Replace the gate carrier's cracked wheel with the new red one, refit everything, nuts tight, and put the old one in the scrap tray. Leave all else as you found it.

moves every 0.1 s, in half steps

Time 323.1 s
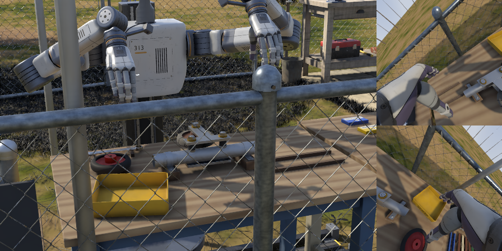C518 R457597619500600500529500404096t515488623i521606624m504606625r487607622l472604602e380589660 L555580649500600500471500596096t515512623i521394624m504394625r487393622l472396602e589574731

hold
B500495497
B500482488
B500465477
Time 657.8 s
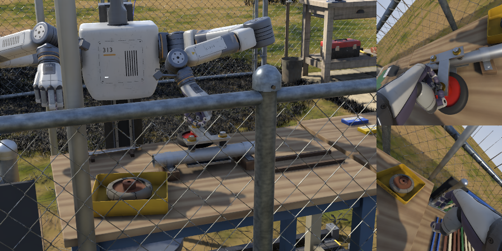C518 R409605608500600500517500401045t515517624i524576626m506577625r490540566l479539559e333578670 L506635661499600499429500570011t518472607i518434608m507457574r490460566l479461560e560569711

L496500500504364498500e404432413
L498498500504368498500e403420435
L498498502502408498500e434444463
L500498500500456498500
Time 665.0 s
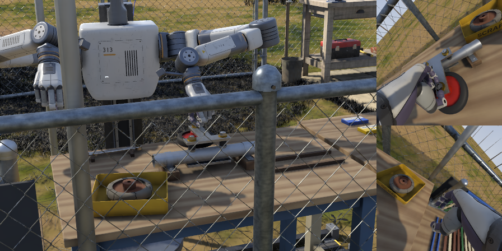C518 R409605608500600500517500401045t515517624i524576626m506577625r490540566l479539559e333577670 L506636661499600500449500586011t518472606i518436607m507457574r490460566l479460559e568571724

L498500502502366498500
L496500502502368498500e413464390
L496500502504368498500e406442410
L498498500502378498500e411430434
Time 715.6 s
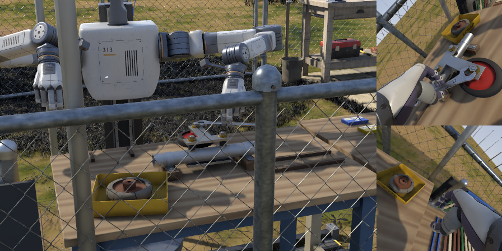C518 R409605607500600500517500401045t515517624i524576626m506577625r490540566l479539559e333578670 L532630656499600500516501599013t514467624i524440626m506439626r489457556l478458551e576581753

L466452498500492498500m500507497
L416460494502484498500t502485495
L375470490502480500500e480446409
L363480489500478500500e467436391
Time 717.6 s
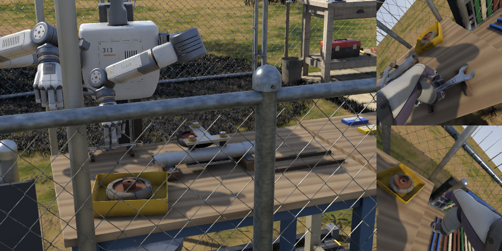C518 R409605607500600500517500401045t515517624i524576626m506577625r490540566l479539559e333578670 L433652665500600500464500593013t514467624i524440626m506439626r489457556l478458551e501572676

L492526506t503485496e494536494
L498520502e500538496
Le504524498
L500502500
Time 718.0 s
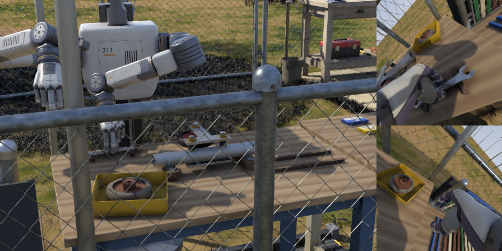C518 R409605607500600500517500401045t515517624i524576626m506577625r490540566l479539559e333578670 L433656665500600500464500593013t515467625i524439626m506439626r489457556l478458551e500579675

L500500502500498500500
hold
hold
hold
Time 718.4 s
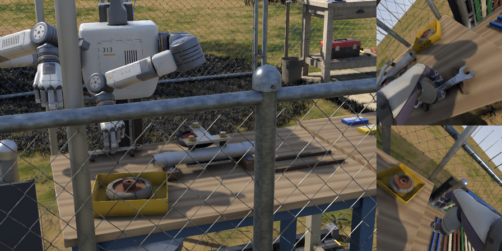C518 R409605608500600500517500401045t515517624i524576626m506577625r490540566l479539559e333578670 L433656665500600500463500593013t515467625i524439626m506439626r489457556l478458551e500579674

Lt501492498i499504499m500504499
Lt500499500i500501500m500500501
Lt500502500i500498500m500498500
Lt500504500i500496500m500496500
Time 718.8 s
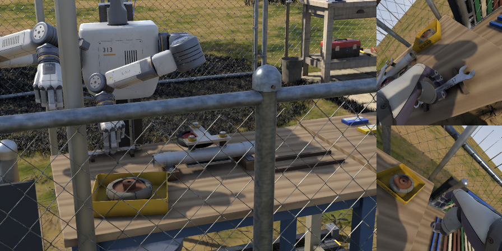C518 R409605608500600500517500401045t515517624i524576626m506577625r490540566l479539559e333578670 L433656665500600500463500593017t515469625i524438626m506438626r489457556l478458551e500579674

Lt500509499i500489499m500489499r500501502l500501501
Lt500521499i499479499m500479499r500501504l501502505
Lt500525499i499475499m500476499l500501503
Lt500518500m500483500r500501506l501502505
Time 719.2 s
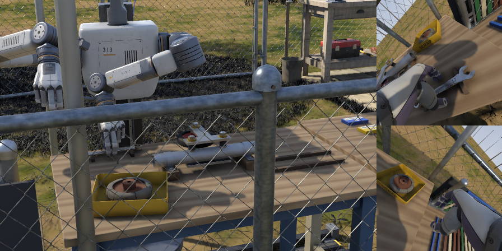C518 R409605608500600500517500401045t515517624i524576626m506577625r490540566l479539559e333578670 L433656665500600500463500593061t515491624i523415626m506415625r490458560l478460555e500579674

Li500492500l501501504
Lr500501505
Lr500500502
Lr500500502l500500501
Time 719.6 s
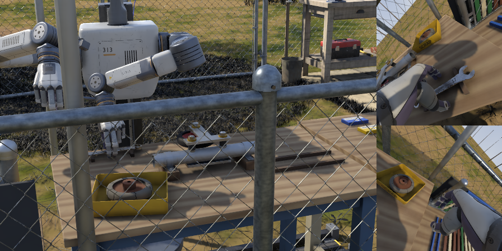C518 R409605608500600500517500401045t515517624i524576626m506577625r490540566l479539559e333578670 L433656665500600500463500593070t515496625i524411626m506411626r490459565l479461559e500579674

L500486500l500500501
L500462500
L502434500
L506416500e519446511
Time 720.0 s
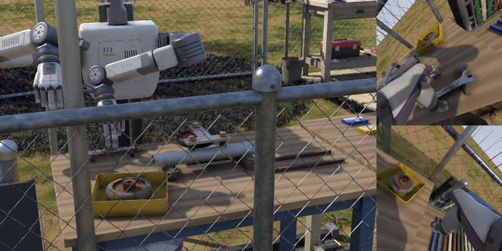C518 R409605607500600500517500401045t515517624i524576626m506577625r490540566l479539559e333578670 L433647665500600500463500593070t515496625i524411626m506411626r490459566l478461560e501576675

L516398501
L526382503
L538372502
L544372502e558416541
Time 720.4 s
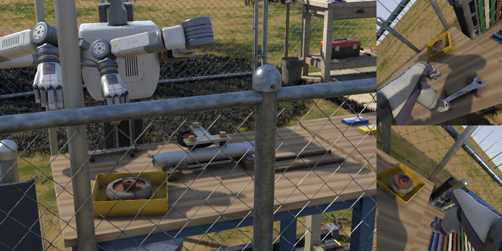C518 R409605607500600500517500401045t515517624i524576626m506577625r490540566l479539559e333578670 L437628666500600500463500593070t515496625i524411626m506411626r490459566l478461560e509564679

L542384502e550406550
L532404502e540420546
L520438503
L510472502
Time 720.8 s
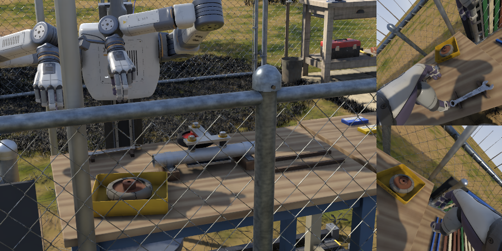C518 R409605608500600500517500401045t515517624i524576626m506577625r490540566l479539559e333578670 L444608666500600500463500593070t515496625i524411626m506411626r490459566l478461560e517549687

hold
hold
hold
L500500500
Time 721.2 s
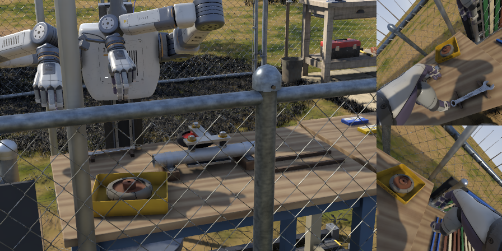C518 R409605608500600500517500401045t515517624i524576626m506577625r490540566l479539559e333578670 L444608666500600500463500593070t515496625i524411626m506411626r490459566l478461560e518549687

hold
hold
hold
hold
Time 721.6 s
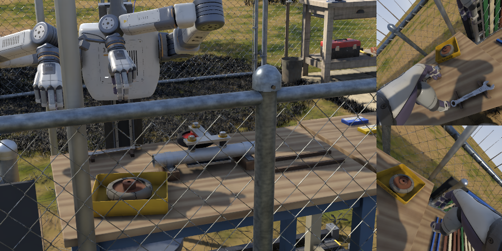C518 R409605607500600500517500401045t515517624i524576626m506577625r490540566l479539559e333578670 L445608666500600500463500593070t515496625i524411626m506411626r490459566l478461560e518549687

hold
hold
hold
hold
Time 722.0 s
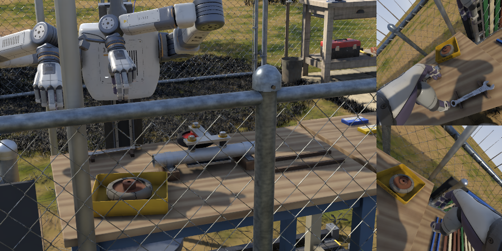C518 R409605608500600500517500401045t515517624i524576626m506577625r490540566l479539559e333578670 L444608666500600500463500593070t515496625i524411626m506411626r490459566l478461560e518549687

done
